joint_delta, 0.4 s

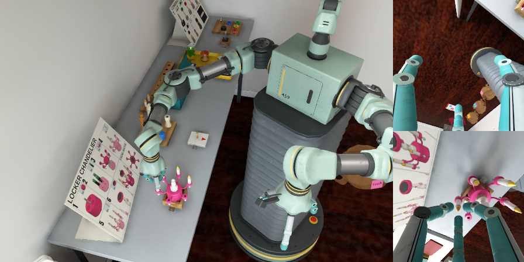R joints 82 29 -90 61 -126 101 60, 627 -247 152, 0 0 -100, -52 85 0, 22, tips 0 -19 146, 16 9 146, -17 10 146. L joints 115 37 -102 79 -113 121 -91, 556 259 402, 0 0 -100, 0 -100 0, 142, tips 0 82 147, 71 -41 147, -71 -41 147. Torso joints 423. Base. Camera 1043 420 1236, -48 -50 -72, -70 71 -2

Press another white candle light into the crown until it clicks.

R548642492664506548503507t500497500i505502500m497502500 B500500500
